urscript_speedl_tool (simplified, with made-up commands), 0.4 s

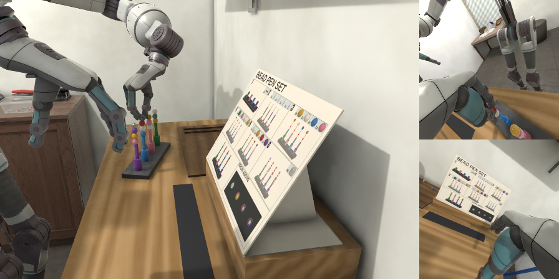R -226 193 499, 0 100 0, 100 0 -1, 119, tips 21 -14 152, 30 130 154, 6 130 155. L -224 299 987, 1 100 0, 61 0 79, 0, tips 22 -46 152, 33 -66 155, 8 -67 154. Base. Camera 482, 0 37 93, 100 1 0

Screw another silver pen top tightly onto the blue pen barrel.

right: speedl(in_tool([0.000, 0.000, 0.000, 0.00, 0.00, 0.00]), a=5)
right: rq_move(0)
right: set_thumb([0.000, 0.000, 0.000])
right: set_index([0.000, 0.000, 0.000])
right: set_middle([0.000, 0.000, 0.000])
left: speedl(in_tool([-0.002, -0.002, 0.001, 0.00, 0.00, 1.61]), a=5)
left: rq_move(255)
left: set_thumb([0.000, 0.000, 0.000])
left: set_index([0.000, 0.000, 0.000])
left: set_middle([0.000, 0.000, 0.000])
set_base([0.000, 0.000, 0.000])
